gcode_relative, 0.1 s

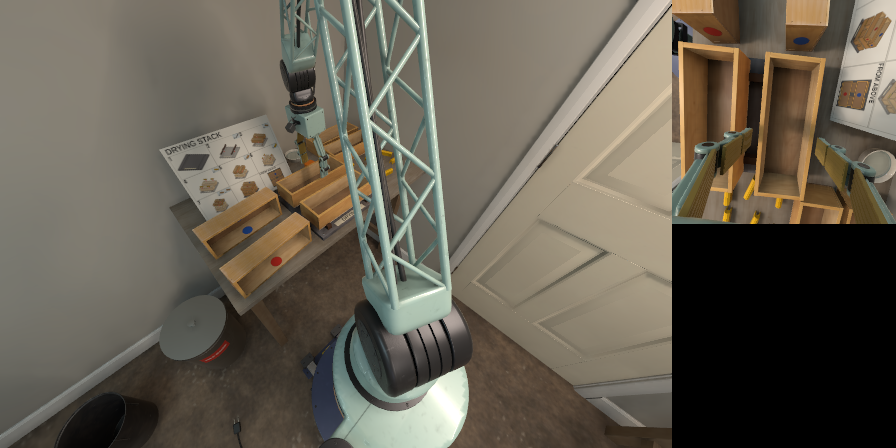R 673 -325 136, 0 -8 -100, 100 -3 0, 120. Base. Camera 36 157 690, 47 -45 -76, -69 -72 0

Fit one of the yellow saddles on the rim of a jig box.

G91 G1 X-7.5 Y-19.8 Z3.9 A0.4 B0.0 C-1.4 S85.2
